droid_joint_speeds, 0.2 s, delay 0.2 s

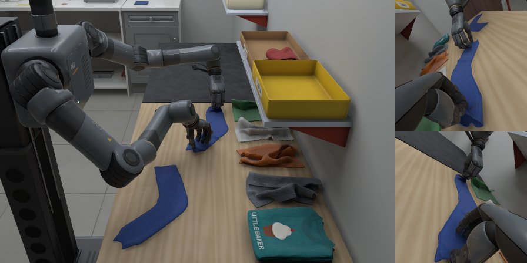R joints 43 24 -68 100 32 -54 26, 493 125 25, 3 3 -100, 55 83 4, 31, tips 17 23 123, 26 70 125, 6 70 125, -15 71 121. L joints 32 48 -8 59 86 -91 -84, 576 423 38, 0 -3 -100, -20 98 -3, 0, tips 17 -50 118, 24 -54 124, 6 -56 124, -13 -50 121. Torso joints 682. Base. Camera 477 -1061 782, 1 86 -51, 100 -1 0

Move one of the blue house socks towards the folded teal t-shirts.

[-0.01, -0.01, -0.01, -0.03, -0.02, 0.03, -0.01, 0.67, 0.000, 0.000, 0.000, 0.000, 0.000, 0.000, 0.000, 0.000, 0.000, 0.000, 0.000, 0.000, 0.00, 0.00, 0.00, 0.00, 0.00, 0.00, 0.00, 1.00, 0.000, 0.000, 0.000, 0.000, 0.000, 0.000, 0.000, 0.000, 0.000, 0.000, 0.000, 0.000, 0.000, 0.000, 0.000, 0.00]
